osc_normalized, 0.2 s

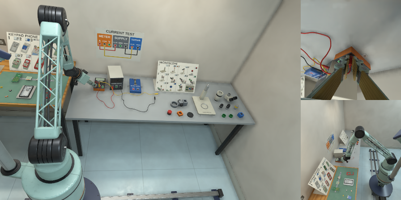R 851 56 789, 52 -35 -78, 55 84 -1, 11. Base. Camera -419 -396 1940, 73 -5 -69, 10 -98 17

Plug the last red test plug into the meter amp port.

[0.003, 0.004, -0.026, 0.000, 0.000, 0.000, 1.00, 0.000, 0.000, 0.000]
